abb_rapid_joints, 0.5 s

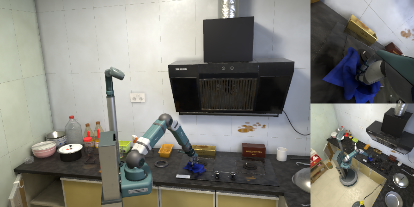R joints -39 53 92 -2 0, 549 417 35, 1 0 -100, 77 63 1, 0, tips 16 36 125, 22 50 126, 4 49 125. Torso joints 605. Base. Camera -9 -1489 1041, 13 96 -23, 99 -15 -5
MoveAbsJ [-39.1,53.4,91.7,-2.3,-0.1], vmax, fine, tool0;
g_MoveTo 0.0;
Set_thumb [16.0,35.9,125.0];
Set_index [22.0,50.5,125.7];
Set_middle [4.0,49.3,124.6];
Set_torso [604.7];
Set_base [0.0,0.0,0.0];

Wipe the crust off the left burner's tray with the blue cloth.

MoveAbsJ [-36.6,56.7,85.8,0.9,0.0], vmax, fine, tool0;
Set_thumb [19.3,68.3,110.1];
Set_index [18.3,29.3,114.9];
Set_middle [5.0,40.9,119.7];
Set_base [0.1,0.0,0.0];
